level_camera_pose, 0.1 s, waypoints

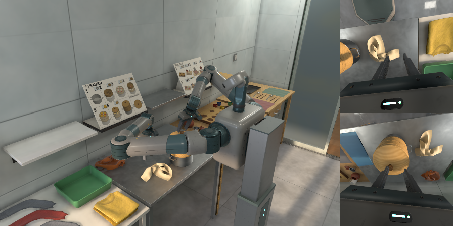R 97 833 1625, -24 91 34, -81 0 -58, 54. L -126 929 1427, 0 100 0, -63 0 -78, 50. Base. Camera 1126, 1 40 92, 100 -1 0
R524708656476591534419500442054 L468732607500600500437500422050 B500500500

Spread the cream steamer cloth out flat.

R524708656475591534419500442054 L470732612 B496516501
